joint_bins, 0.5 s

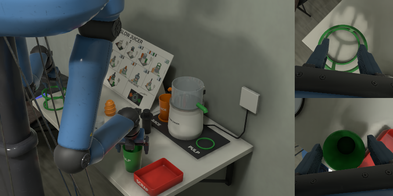R joints -13 -34 119 10 -62 156, 293 -132 92, 35 23 -91, 56 -83 0, 94. L joints 40 -4 99 6 -73 163, 408 464 99, 35 16 -92, 41 -91 0, 60. Torso joints 765. Base. Camera -670 -1006 1108, 66 55 -52, 64 -77 0

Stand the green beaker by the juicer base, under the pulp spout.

128 128 128 128 128 128 186 128 128 128 128 128 128 164 128 128 128 128
